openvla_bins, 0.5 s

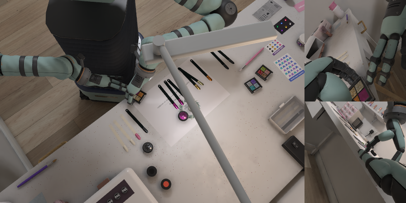R -156 -47 1015, 33 41 85, 90 12 -41, 24, tips 47 87 63, 22 118 84, 3 129 85. L -63 -28 951, -1 35 94, 54 -79 30, 44, tips 12 -9 104, 17 -66 105, 3 -67 105. Camera 1648, 0 -34 -94

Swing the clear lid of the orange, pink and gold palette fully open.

130 128 125 128 128 128 77 128 128 128 128 128 128 128 128 129 128 128 128 128 128 128 94 128 128 128 128 128 128 128 128 128
